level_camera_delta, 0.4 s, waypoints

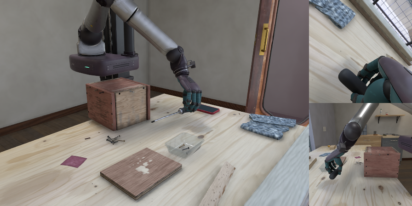R 149 347 952, -13 99 -6, 68 5 -73, 22, tips 16 27 124, 22 63 126, 4 65 124, -13 61 121, -28 61 109. Camera 422, 0 32 95, 100 0 0

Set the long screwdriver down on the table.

R501552510496493498485t502535486i498478492m501490496r500496499l500501500
